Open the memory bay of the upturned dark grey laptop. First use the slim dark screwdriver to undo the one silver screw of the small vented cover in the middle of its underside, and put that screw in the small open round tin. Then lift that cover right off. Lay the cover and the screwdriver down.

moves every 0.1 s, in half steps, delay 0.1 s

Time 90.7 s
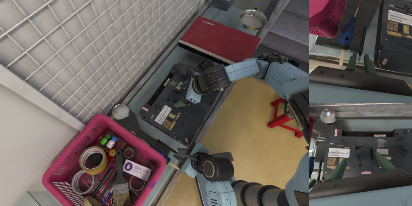C564 R520668334453587516532500595087e611645353 L516684277453582534558500581022e548643184

R496528503 L507436495
R496534503 L513420492
R496532503 L518414488
R498524500 L518418486
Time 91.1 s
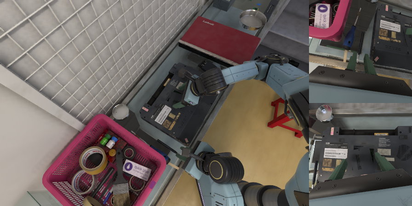C564 R519674335453587516532500595084e612647352 L519668275453582534558500581022e544638183

L516434489e479462496
R500504500 L511452492e477454494
L505474495e485470497
Le496490499
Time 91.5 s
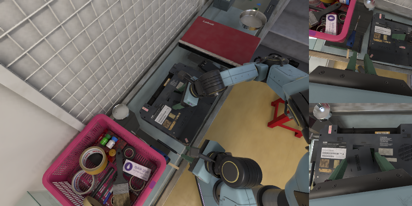C564 R519676335453587516532500595084e613647351 L521658273453582534558500581022e540630182

hold
hold
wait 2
R500502500
R500504500
